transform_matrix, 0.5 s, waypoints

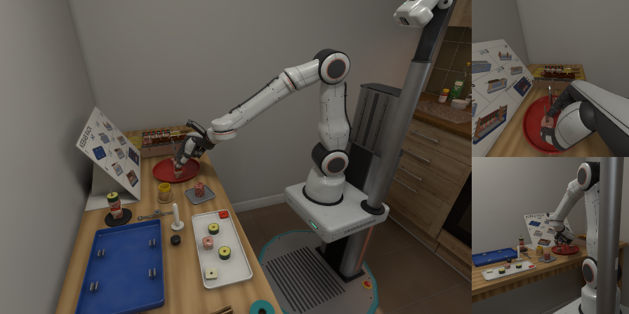R 607 -296 933, 61 -11 -79, -17 -99 0, 14, tips 21 42 177, 22 90 178, 9 64 89, -15 61 79, -31 59 72. Base. Camera 768 667 1481, -36 -80 -48, -91 40 0
matrix: 0.777 -0.171 0.606 0.607 -0.134 -0.985 -0.106 -0.296 0.615 0.001 -0.789 0.933; gripper: 0.014; thumb: 0.021 0.042 0.177; index: 0.022 0.090 0.178; middle: 0.009 0.064 0.089; ring: -0.015 0.061 0.079; little: -0.031 0.059 0.072
base: 0.000 0.000 0.000

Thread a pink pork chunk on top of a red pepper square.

matrix: 0.778 -0.171 0.605 0.607 -0.134 -0.985 -0.106 -0.296 0.614 0.001 -0.789 0.933; gripper: 0.018; thumb: 0.021 0.039 0.177; index: 0.021 0.093 0.178; ring: -0.015 0.062 0.079
